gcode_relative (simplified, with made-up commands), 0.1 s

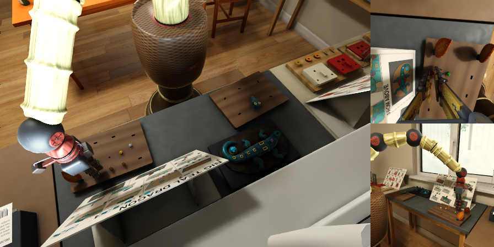R 468 -594 53, 0 0 -100, -100 5 0, 9. Camera 806 -441 694, -43 27 -86, 56 83 -2

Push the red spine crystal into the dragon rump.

G91 G1 X0.0 Y0.0 Z0.0 A0.0 B0.0 C0.0 S0.0
